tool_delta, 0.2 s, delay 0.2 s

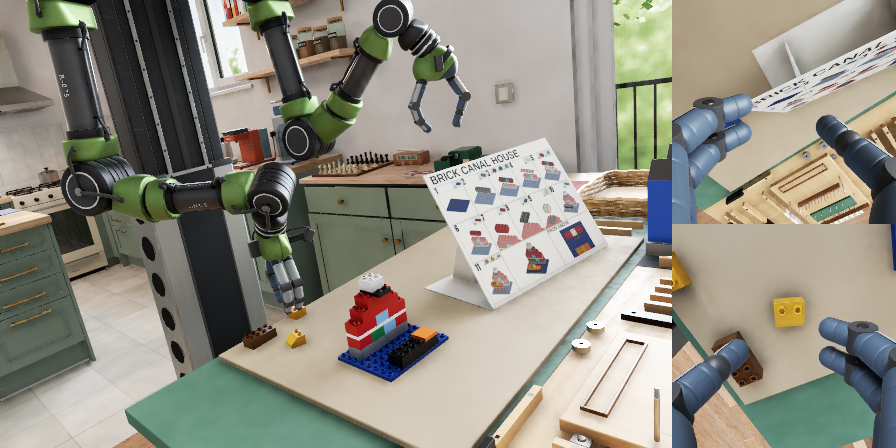R -162 365 879, 3 100 -4, 47 -5 -88, 50, tips 0 -34 145, 12 33 147, -12 33 147. L 208 92 1038, 0 100 0, 100 0 4, 46, tips 0 32 146, 12 -30 146, -12 -31 147. Base. Camera 467, -4 25 97, 99 17 0

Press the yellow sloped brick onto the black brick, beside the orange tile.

R499496513502499502501t500500500i500500500m500500500 L500500500t500500500i500500500m500500500 B500500500
